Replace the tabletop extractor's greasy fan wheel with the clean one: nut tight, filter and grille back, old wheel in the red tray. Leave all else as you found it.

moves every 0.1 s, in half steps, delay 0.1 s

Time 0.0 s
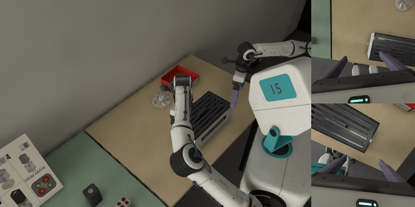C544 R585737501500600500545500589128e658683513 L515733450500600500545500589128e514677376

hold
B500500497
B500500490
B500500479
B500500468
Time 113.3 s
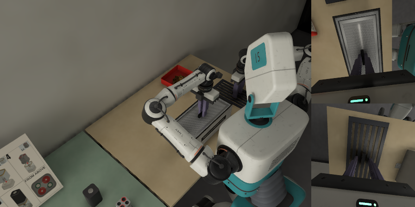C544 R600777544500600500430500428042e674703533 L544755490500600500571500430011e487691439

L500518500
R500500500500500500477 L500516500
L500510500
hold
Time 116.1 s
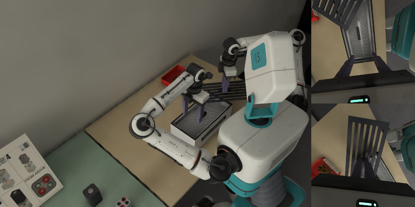C544 R571742516500600501514501401012e642680534 L525737467500600501571500430070e473688410

R450496451498464501500e438488494 L431500413
R450496451498464501500e438490492 L431498413
R450496451500464500500e437492488 L433498412
R450496451500464500500e436492486 L437500417
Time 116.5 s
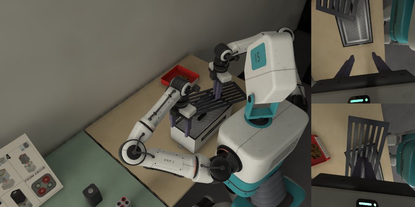C544 R560742505500600500541500409012e627678532 L510737448501600501571500430070e468696386

R450498451501462502500e438494483 L443500426
R450500451501462502500e440498483 L457498445
R452504453500466500500e442502482 L472500466
R464506464498478501500e455502485 L485500483
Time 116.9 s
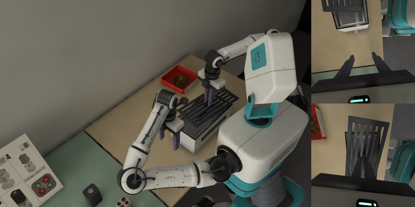C544 R548742494500600500566500425012e613677528 L499737434501600501571500430070e469702372

R475508476498490501500
R489504488501496502500
R497500497
hold
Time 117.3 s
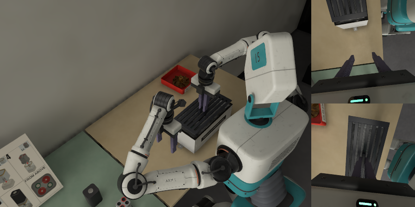C544 R544744489500600500572500430012e609678527 L498737432500600500571500430070e469702371

hold
hold
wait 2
R500506500
R500516500
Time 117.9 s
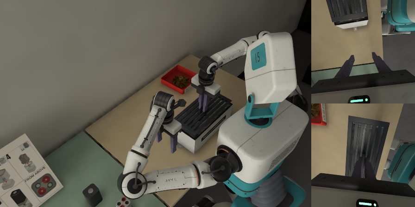C544 R544744490500600500572500430012e609678527 L498737432500600500571500430070e469702371

R500520500499500498500
R500518500
R500518500
R502516499
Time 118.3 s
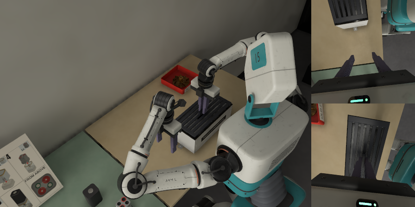C544 R544749490500600500572500430012e608680528 L498737432500600500571500430070e469702371

R502508499
hold
hold
R500502500500500500530
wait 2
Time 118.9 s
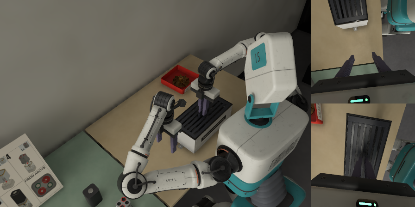C544 R544751489500600500572500430012e608681528 L498737432500600500571500430070e469702371

hold
hold
hold
R500488500
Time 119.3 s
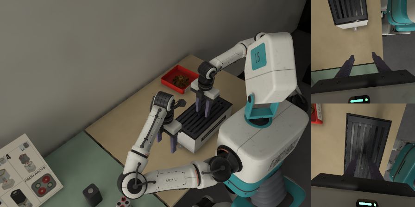C544 R544751489500600500572500430042e608681528 L498737432500600500571500430070e469702371

R500470500
R510454508
R525448518
R544456534500500500528
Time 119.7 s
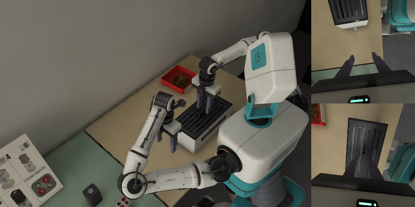C544 R546743491500600500572500430042e612678528 L498737432500600500571500430070e469702371

R563468550e574496520
R575480559e587504523
R580490560e589516524
R580496560e589522522
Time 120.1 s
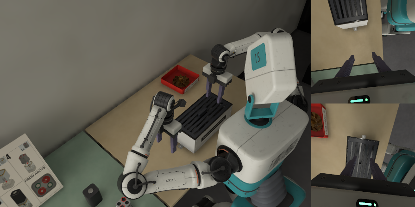C544 R562738503499600500572500430070e631680533 L498737432500600500571500430070e469703371

R580498562
R577498558
R570498552
R554498542
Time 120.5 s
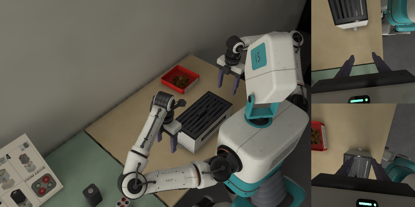C544 R579737516499600499572500430070e650686536 L498737432500600500571500430070e469702371

R537500530
R521500517
hold
hold
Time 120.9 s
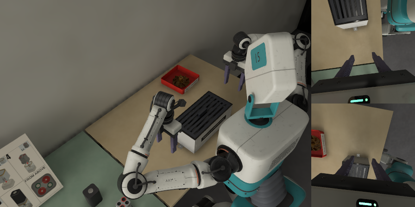C544 R584737520500600500572500430070e655689536 L498737432500600500571500430070e469702371

hold
hold
hold
hold
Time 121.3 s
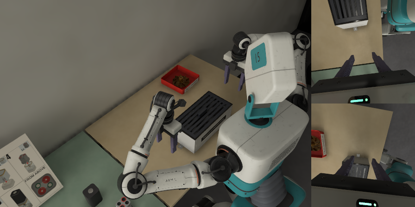C544 R584737520500600500572500430070e655689536 L498737432500600500571500430070e469702371

hold
hold
hold
hold
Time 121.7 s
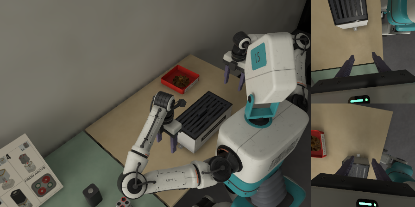C544 R584737520500600500571500430070e655689536 L498737432500600500571500430070e469702371

hold
hold
hold
hold
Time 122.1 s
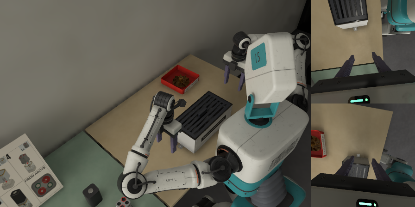C544 R584737520500600500571500430070e655689536 L498737432500600500571500430070e469702371

done
